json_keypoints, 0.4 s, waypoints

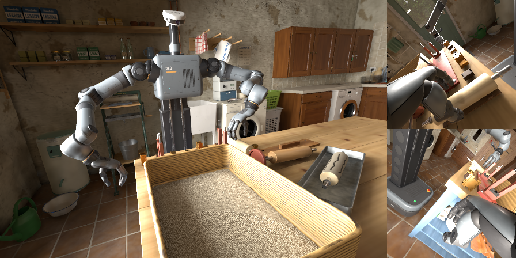R 387 -414 753, 1 1 -100, -3 100 1, 33, tips 16 22 123, 26 72 125, 6 71 125, -15 72 121. L 439 183 881, 1 0 -100, -3 100 0, 62, tips 17 -7 124, 27 -86 125, 6 -86 125, -16 -86 121. Base. Camera 1149 -296 1163, -91 31 -28, 34 94 -6
{"right": {"points": [385.3, -415.3, 872.8, 387.4, -440.4, 752.5, 385.9, -387.2, 753.2], "thumb": [16.3, 21.7, 123.5], "index": [25.8, 71.7, 125.1], "middle": [5.6, 71.1, 124.7], "ring": [-14.8, 71.7, 121.2]}, "left": {"points": [438.1, 182.4, 1000.6, 437.7, 223.9, 880.7, 440.2, 141.7, 880.5], "thumb": [17.1, -7.4, 123.9], "index": [27.2, -86.3, 124.9], "middle": [5.6, -86.1, 124.7], "ring": [-16.1, -86.4, 121.2]}, "base": [0.0, 0.0, 0.000]}

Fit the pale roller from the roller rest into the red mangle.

{"right": {"points": [385.5, -415.1, 872.9, 387.6, -440.3, 752.6, 386.1, -387.0, 753.2], "thumb": [16.3, 21.5, 123.5], "index": [26.2, 71.7, 125.1], "middle": [5.6, 71.2, 124.7], "ring": [-14.9, 71.4, 121.1]}, "left": {"points": [434.1, 180.1, 999.5, 434.2, 221.9, 879.7, 434.5, 139.3, 879.3], "thumb": [17.2, -7.4, 124.0], "index": [26.9, -86.1, 124.9], "middle": [5.6, -85.9, 124.7], "ring": [-16.3, -86.2, 121.2]}}
